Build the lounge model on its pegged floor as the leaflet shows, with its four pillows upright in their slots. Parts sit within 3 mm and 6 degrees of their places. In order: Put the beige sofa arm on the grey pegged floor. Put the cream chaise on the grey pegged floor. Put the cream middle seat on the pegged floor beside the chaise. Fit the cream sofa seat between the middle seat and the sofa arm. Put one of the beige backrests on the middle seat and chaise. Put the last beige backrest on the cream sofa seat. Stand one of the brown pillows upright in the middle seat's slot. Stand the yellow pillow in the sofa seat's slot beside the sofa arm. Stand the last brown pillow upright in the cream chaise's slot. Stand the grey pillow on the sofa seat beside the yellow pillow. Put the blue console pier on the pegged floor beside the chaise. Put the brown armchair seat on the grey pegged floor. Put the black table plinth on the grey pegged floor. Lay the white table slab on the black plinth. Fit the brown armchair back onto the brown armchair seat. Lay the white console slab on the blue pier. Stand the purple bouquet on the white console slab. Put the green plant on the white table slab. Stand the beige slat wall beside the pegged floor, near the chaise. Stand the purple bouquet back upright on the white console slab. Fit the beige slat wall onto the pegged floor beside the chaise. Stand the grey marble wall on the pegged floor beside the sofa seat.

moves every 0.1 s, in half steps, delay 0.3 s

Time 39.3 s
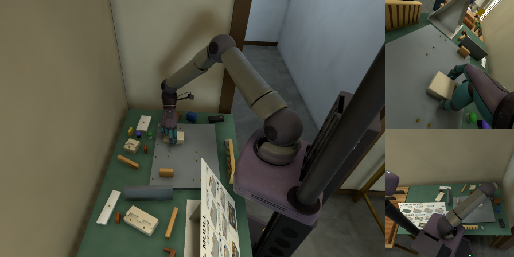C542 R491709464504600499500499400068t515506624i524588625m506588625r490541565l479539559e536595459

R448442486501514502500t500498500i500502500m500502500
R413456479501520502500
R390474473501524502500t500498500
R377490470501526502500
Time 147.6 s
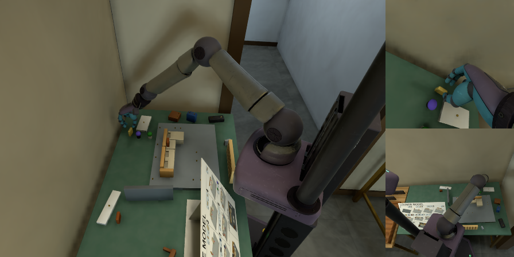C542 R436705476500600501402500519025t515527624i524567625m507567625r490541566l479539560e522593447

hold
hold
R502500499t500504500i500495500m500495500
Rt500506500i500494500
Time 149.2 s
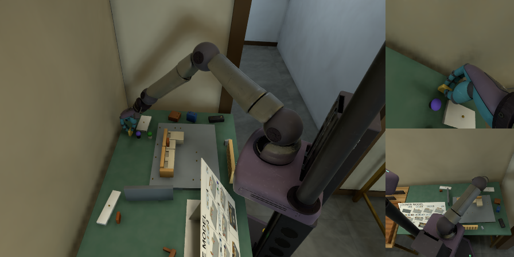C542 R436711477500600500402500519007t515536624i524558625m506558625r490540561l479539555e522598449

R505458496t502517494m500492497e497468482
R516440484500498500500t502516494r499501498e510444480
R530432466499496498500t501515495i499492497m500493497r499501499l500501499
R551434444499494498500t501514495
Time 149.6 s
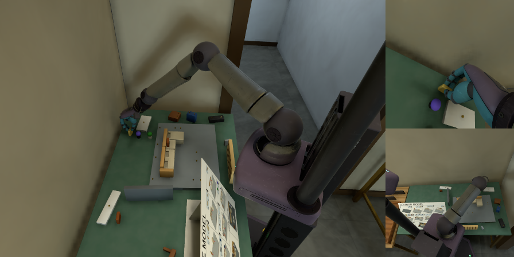C542 R436710477500600500402500519007t515536624i523558625m506558625r491540558l479539553e522597449

R568444426500494500500t501513496i499493498r500502499l500501499
R578456414500492500500t501512496m499494497
R581466410500492500500i499494498
R581470407499492498500t501511497
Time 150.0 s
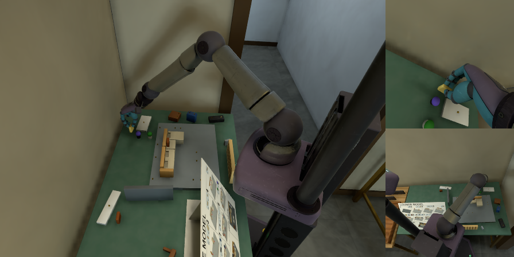C542 R440700471500600500402500518007t515536624i524558625m507558625r490541557l478541551e526585446

R581472407499492498500m500495498
R583472406499492498500
R584474408499492498500i499495498
R584478408499492498500t501510497
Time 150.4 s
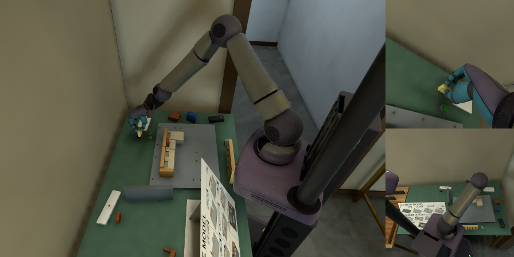C542 R454693456500600500401500513007t515536624i524558625m506558625r490543556l478541551e537572445

R584484408500490500500
R583496406500490500500
R582508409499492498500
R568526424499494498500e511518526
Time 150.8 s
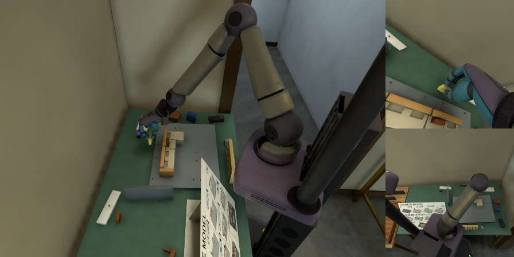C542 R468688439500600500400500509008t515535624i524558625m506558625r490543556l478541551e546564443

R552542443499494498500e498540541
R531548465e487550544
R517542483498496501500e485544533
R507526493e490528520
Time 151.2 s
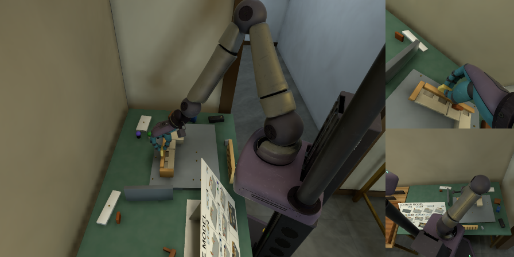C542 R482689424500600500400500504008t515535624i524558625m506558625r490543556l478541551e551562444

Re494512509
hold
hold
hold
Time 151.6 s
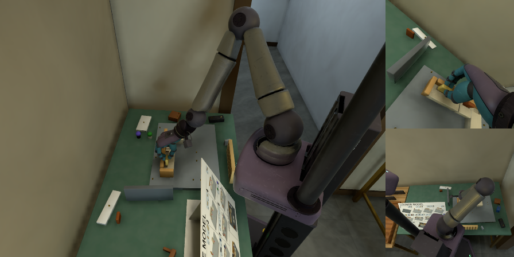C542 R486697419500600500400500501008t515535624i524558625m506558625r490543556l478541551e549570451

hold
R498500504492500499500
R494500509483500500500
R494502512477500499500
R494502509481500501500
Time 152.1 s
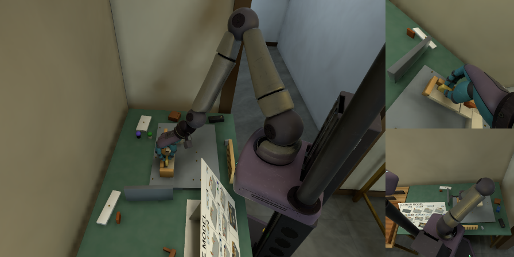C542 R486697419500600499400500501008t515535624i524558625m506558625r490543556l478541551e549570451

R496502505488500501500
R498506501
R501508502
R502506503
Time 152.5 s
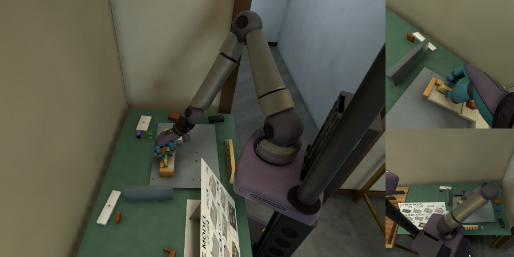C542 R485698420501599488400501501008t515535624i524558625m506558625r490543556l478541551e554574456

R501502504503500500500
R502502496514500499500
R502502489527500500500
R501502484527500500500i499496499
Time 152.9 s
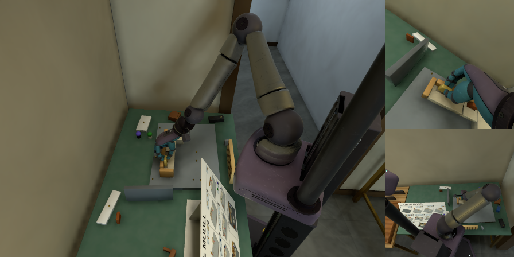C542 R484699421500599486400501501008t515535624i524558625m506558625r490543556l478541551e555576458

R503502488520500500500
R504504492
R505506496
R502506499503500500500
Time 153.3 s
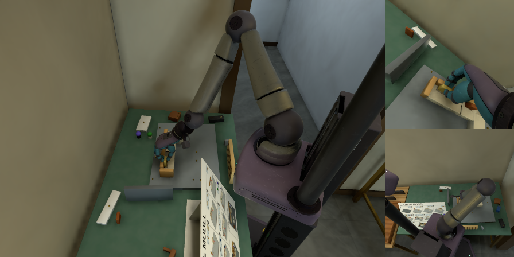C542 R484699420500600499400500501008t515536624i523558625m506558625r490543556l478541551e548572453

Rt501509497m500496498
Ri500496499
hold
Rt501510497m499495498
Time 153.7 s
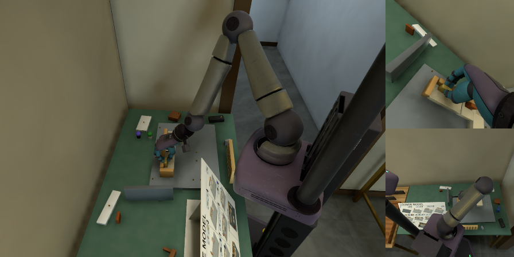C542 R484700419500600503400500501008t515535624i523558625m506558625r490543556l478541551e545572451

R502498499t502511497
hold
hold
Ri499495498
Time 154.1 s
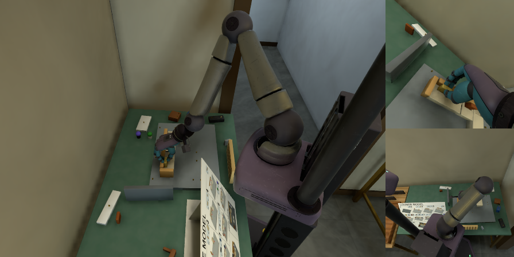C542 R484700419500600503400500501008t515535624i524558625m506558625r490543556l478541551e544572451

Rt501510497
Rt500505498i499498499m500498499
Rt500499500i500500501m500501500
Rt500498500i500502500m500503500
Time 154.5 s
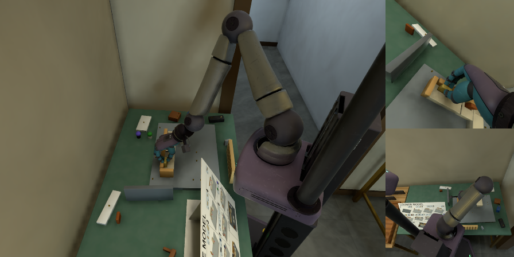C542 R484700419500600503400500501008t515536624i524558626m506558625r490543556l478541551e544572450

Rt500496500i500505500m500504500
Rt500494500i500507500m500506500r500499502l500499501
Rt500495500i500505500m500504500r500497504l500499503
Rt500498500m500502500r500498506l501497504
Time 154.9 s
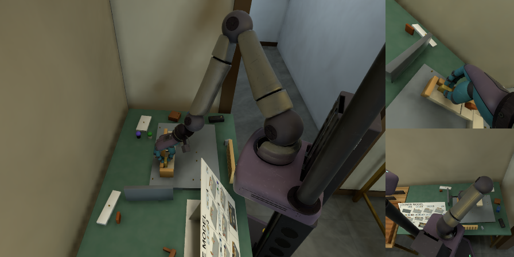C542 R484700419500600503400500501012t515533624i524559626m506560625r490543556l478541551e544572450

Ri500502500r500499504l501499505
Ri500501500
Ri500500499r500500502l500500502
Ri500499500r500500502l500500502
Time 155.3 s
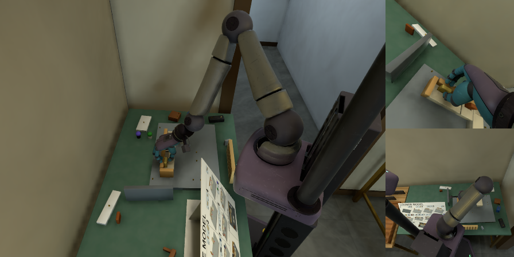C542 R484700419500600503400500501022t515529624i524565626m506565625r490540561l479539554e544572450

Rr500500502
Rr500500502l500500502
Rr500500502
R503488500
R502470499
R494452485
R479442464t500499500i500501500m500501500
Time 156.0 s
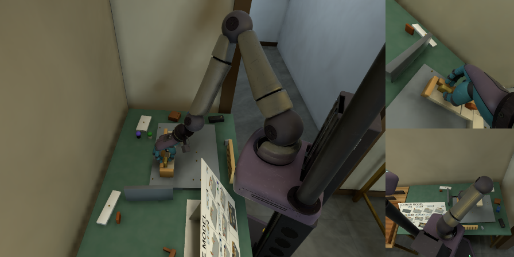C542 R484700419500600503400500501021t515529624i524565626m506565625r490540565l478539559e544572450

R459448436497500500500t500494500i500506500m500505500
R441464414m500505500
R432480399e428484414
R427492392
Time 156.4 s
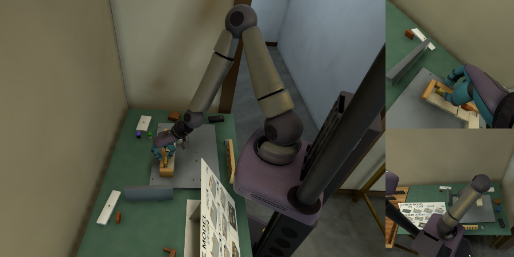C542 R483693417500600503400500501021t515529624i524565625m506565625r490540566l478539559e545565444

R429498391498498501500
R429502391
R428504394
R427508392e437524412
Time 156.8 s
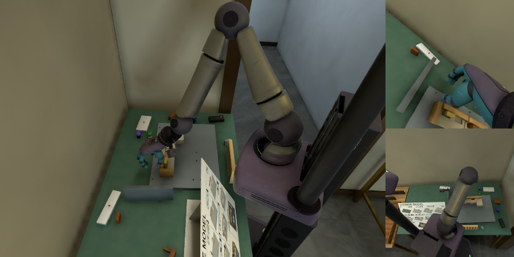C542 R471689401501600502400501501032t515523624i524570626m506570625r490540566l478539559e534560428

R428518394498500501500e436536421
R432530396e436548428
R441544412498498501500e435558441
R455556431e441566459
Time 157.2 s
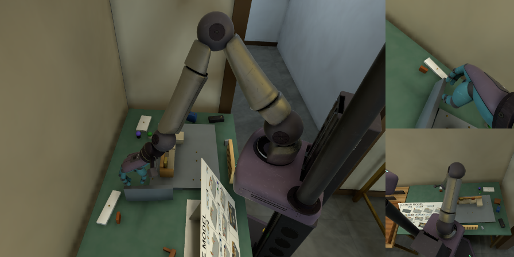C542 R458690381500600501400500500032t515523624i524570626m506570625r490540566l478539559e522563412

R471558457
R486550478
R497532492
R502516499
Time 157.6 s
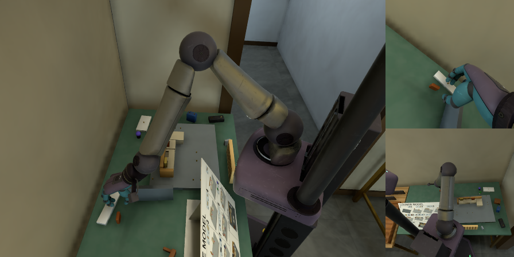C542 R447697365501600500400501499032t515523624i524570626m506570625r490540566l478539559e511572401

hold
hold
hold
R503498500
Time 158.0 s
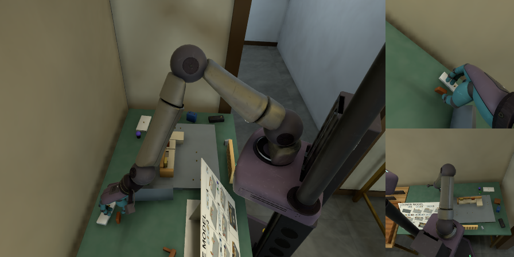C542 R445704362500600500400500499032t515523624i524570626m506570625r490540566l478539559e506579400

hold
R503504500
R503514500500496500500t500502500i500498500m500499500
R503524500t501504500
R501528502498494501500t501510498i499495499m500495499r500500498l501500499
R503524500t500504499i500498499m500498499r499500500l501500500
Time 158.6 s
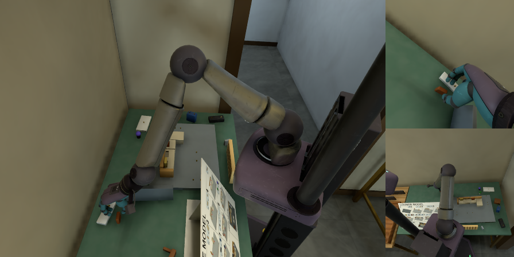C542 R445705362500600500400500499032t515523624i524570626m506570625r490540566l478539559e506579401

R501518502t501510498i500494499m500495499r500500498l500500498
R503512500t500500501i500499500m500499500r500500501l500500501
Rt500507498i500496499m500496499r500500499l500501499
Rt499494501i500502501m500501501r500500502l500500501
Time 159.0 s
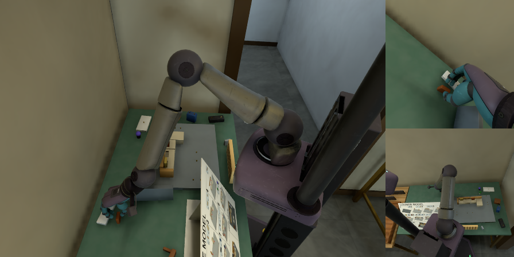C542 R445710362500600500400500496021t515530623i523566625m506567625r490540565l479539559e504584402

Rt499496501m500501501
Rt500499502i500495501m500497501
Ri500496500
Rt500504500i500494500m500495500
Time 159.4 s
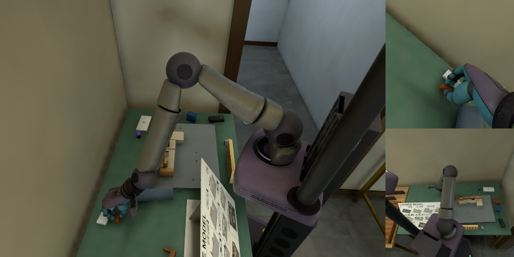C542 R444711362500600499400500496015t515534623i523563624m506564624r490540565l478539559e503585403

Rt500505500i500496500m500495500
Rt500503499i500498499m500499499
Rt501510497i499495498m500496498r500500498l501500499
Rt502518493i499492497m500493496r500500497l501500497
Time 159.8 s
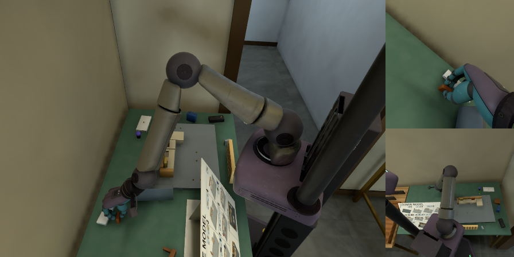C542 R445711362500600499400500496013t515533624i524560625m506561625r490540566l478539559e503585403

Rt502519493i498491497m500491496r500500497
Rt502519493i498490496m499491496r500500497l501501497
Rr500500497
Rr500500497l501501498
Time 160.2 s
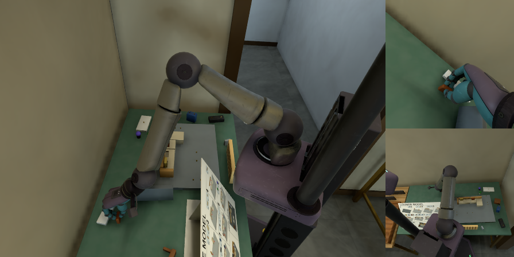C542 R445711362500600499400500496008t515536624i524558625m506559625r490540565l479539558e503585403

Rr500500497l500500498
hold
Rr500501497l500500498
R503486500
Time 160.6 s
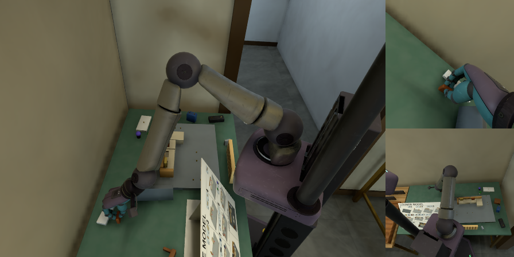C542 R445711362500600499400500496007t515537624i523558625m506559624r490540560l479540554e503585403

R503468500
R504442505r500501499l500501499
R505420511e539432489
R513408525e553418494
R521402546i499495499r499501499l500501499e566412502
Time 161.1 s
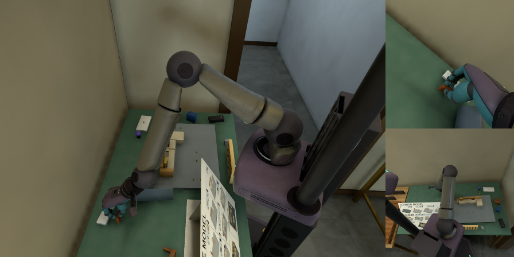C542 R445709362500600499400500496007t515537624i523558625m506559624r490541557l479540552e504583403

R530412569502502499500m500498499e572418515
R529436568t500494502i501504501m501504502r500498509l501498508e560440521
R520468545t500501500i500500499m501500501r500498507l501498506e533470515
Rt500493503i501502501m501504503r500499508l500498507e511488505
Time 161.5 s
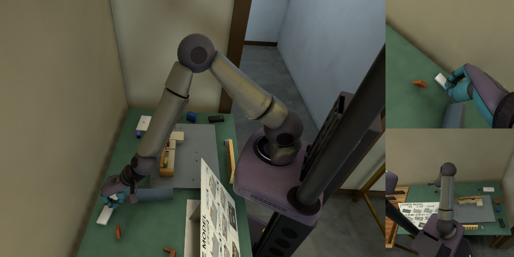C542 R446694366500600499400500496000t516546621i523554624m505553622r490542557l478541551e512570402

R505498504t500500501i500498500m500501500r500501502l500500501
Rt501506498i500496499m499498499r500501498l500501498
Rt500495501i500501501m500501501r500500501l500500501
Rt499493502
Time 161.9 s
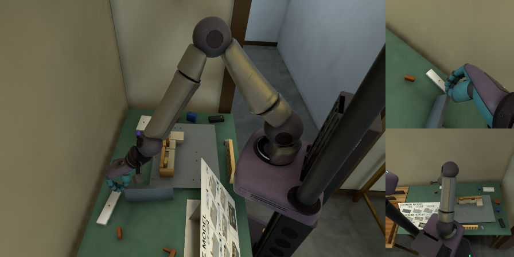C542 R450686374500600500400500497000t516543622i523556624m506555624r490540564l479539558e520562405

R503500493t499483502i501512501m500512502r500500502
R502508479500498500500t500484501i500514500m500514500r500500501
R501516457500494500500t500488500
R500526436500488500500
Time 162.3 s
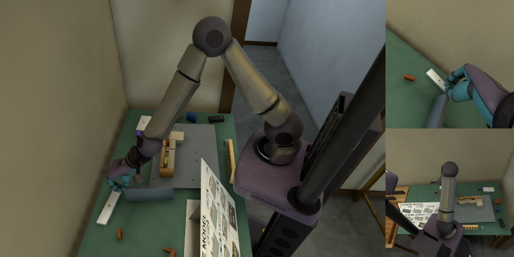C542 R450686374500600500400500497002t515539623i523556625m506556625r490540565l478539559e520562405

R499532420500484500500
R499540407500482500500
R499546407498480501500
R501550416498482501500
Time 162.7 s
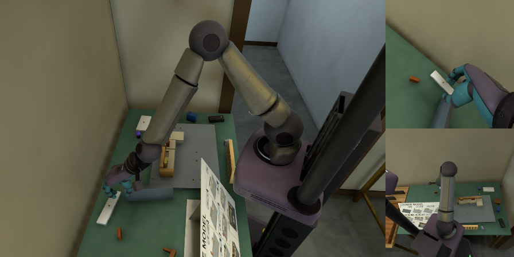C542 R449689368500600500400500494031t515524624i523570625m506570625r490540566l478539560e517564402

R500550438500484503500e459556490
R502544462e467550499
R503532483498494501500e477538509
R502518496e487522507
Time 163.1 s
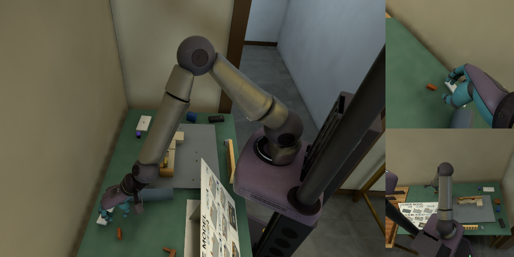C542 R449697352501600500402501482032t515524624i523570625m506570625r490540566l478539560e510573397

R503506500500498500500e495510504
Re497504500
R503498500
hold
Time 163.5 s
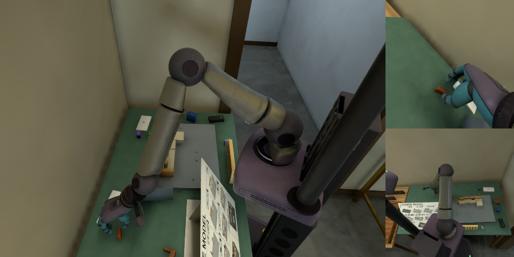C542 R449704347500600500403500478032t515524624i523570625m506570625r490540566l478539560e505580397

R503506500t500501500
R501522502t501507499i500497500m500497500r500500499l501500499
R501536502t500502500i500498500m500498500r500500499l501500500
R501536502t500508498i500496499m500497499r500500499l500500499
